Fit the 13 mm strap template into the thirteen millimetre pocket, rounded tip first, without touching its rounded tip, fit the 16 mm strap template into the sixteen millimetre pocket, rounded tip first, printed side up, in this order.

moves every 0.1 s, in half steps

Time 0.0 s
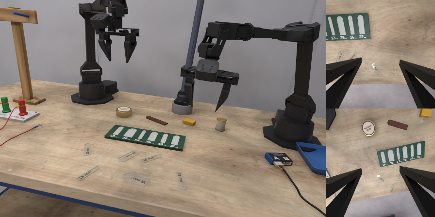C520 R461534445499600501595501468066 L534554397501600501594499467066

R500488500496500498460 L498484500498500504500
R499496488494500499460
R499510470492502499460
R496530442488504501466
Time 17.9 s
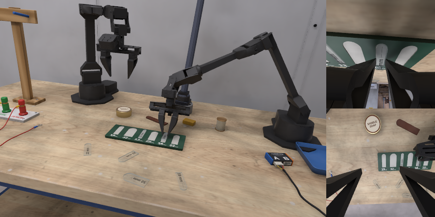C520 R462548446496600503599504485066 L508592427487578439597498477015

L498488500494500503500
hold
hold
hold
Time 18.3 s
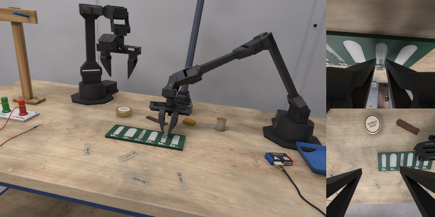C520 R462548446496600503599504485066 L508592427487577437597498477015

L494492501
L490492499
L488492499498502504500
hold
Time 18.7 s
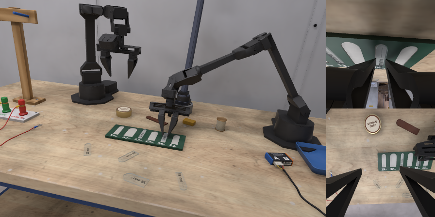C520 R462548446496600503599504485066 L508592427487577437597497477015

L488488499
L490488499
L492488499498500504500
L492488499
hold
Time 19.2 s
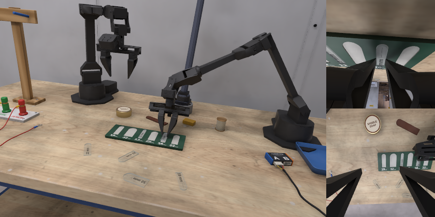C520 R462548446496600503599504485066 L507592427487577437597497476015

L492490503500500502500
L494490505502500502500
L495490507
L495490507504500502500
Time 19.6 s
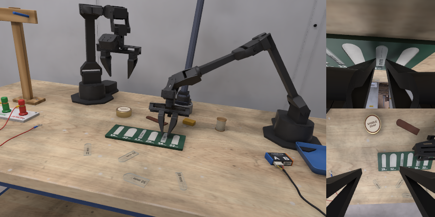C520 R462548446496600503599504485066 L508593427487577437597497477015

L495490507
hold
hold
L495490507502502502510
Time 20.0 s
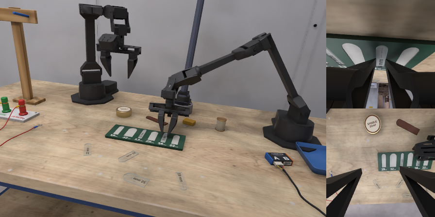C520 R462548446496600503599504485066 L508593427488577438597497477015

L495490507502502502508
hold
hold
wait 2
L494452501503500506500
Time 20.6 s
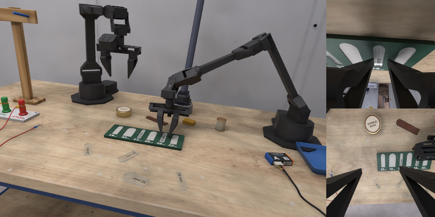C520 R462548446496600503599504485066 L508593427488578438597497477023

L494416497507500507540
L501380492517500506540
L509352485527498507540
L516354480537496506500
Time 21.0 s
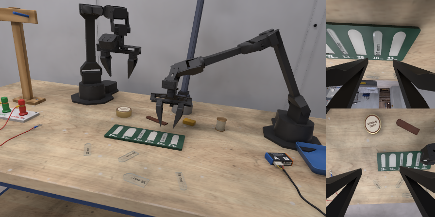C520 R462548446496600503599504485066 L510582426490583446597496475048

L522368480543496504500
L522388484544496502500
L523400486546496501500
L523408490546496501500
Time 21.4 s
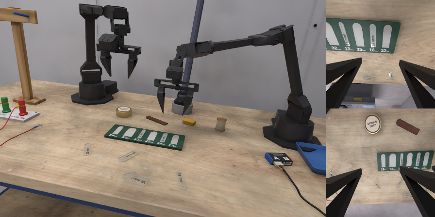C520 R462548446496600503599504485066 L514570424495594467597497476065

L523414490546498501500
L521426492542498500500
L519440492538498498500
L514452497528498499500
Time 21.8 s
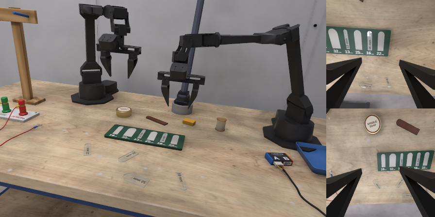C520 R462548446496600503599504485066 L518564422500599488597497476065

L508466497520498500500
hold
L496482500506500503500
hold
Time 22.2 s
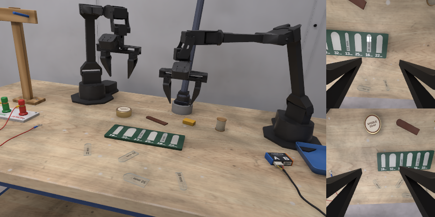C520 R462548446496600503599504485066 L519561422501600497597498477065

hold
L496486498
hold
hold
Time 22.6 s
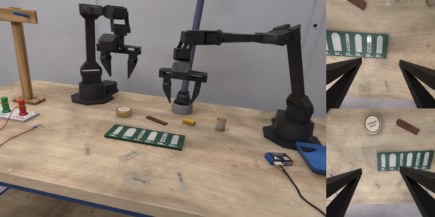C520 R462548446496600503599504485066 L519561422501600497597498477065

hold
hold
hold
hold
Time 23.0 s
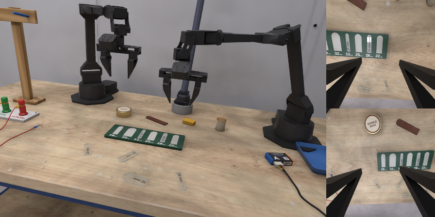C520 R462548446496600503599504485066 L519561422501600497597498477065

done
